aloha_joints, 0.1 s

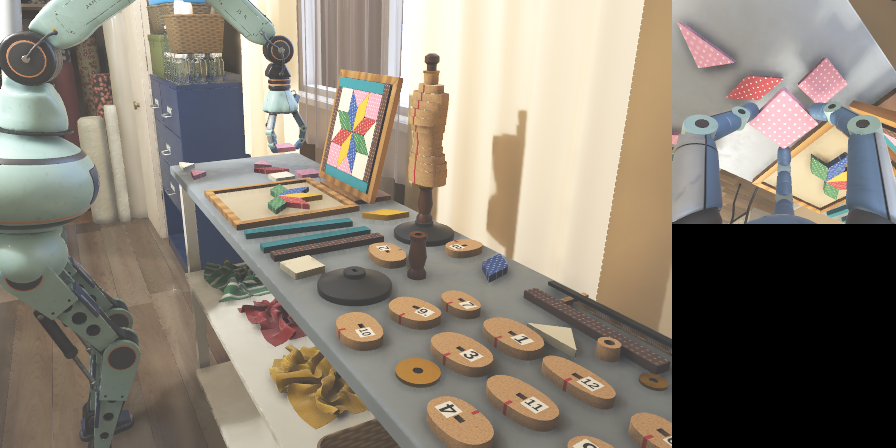R joints 9 41 85 2 46 70, 554 -86 90, 0 0 -100, 18 -98 0, 66, tips 0 -41 147, 35 20 146, -35 21 147. Torso joints 286. Base. Camera 25 -1521 394, 41 85 -33, 90 -44 -1
[0.150, 0.722, 1.484, 0.029, 0.809, 1.221, 0.46, 0.000, -0.041, 0.147, 0.035, 0.020, 0.146, -0.035, 0.021, 0.147, 0.286, 0.000, 0.000, 0.000]

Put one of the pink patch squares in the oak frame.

[0.254, 0.722, 1.492, 0.042, 0.807, 1.093, 0.36, 0.000, -0.038, 0.146, 0.033, 0.019, 0.146, -0.033, 0.019, 0.145, 0.286, 0.000, 0.000, 0.000]
